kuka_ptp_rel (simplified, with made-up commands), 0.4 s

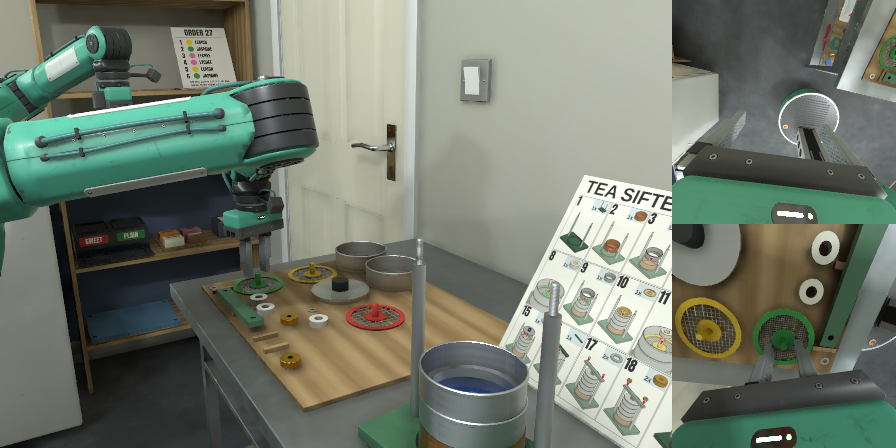R joints 99 18 -108 97 -84 74 151, 560 -14 47, 0 0 -100, -97 -26 0, 30. L joints 113 69 -83 129 115 -107 64, 390 309 274, 0 0 -100, 0 -100 0, 110. Torso joints 547. Base. Camera 164 -1005 419, 49 83 -26, 86 -51 -2

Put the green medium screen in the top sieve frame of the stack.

R: PTP_REL {A1 -1.32, A2 -0.20, A3 -0.80, A4 -0.37, A5 -1.30, A6 -1.09, A7 0.13}
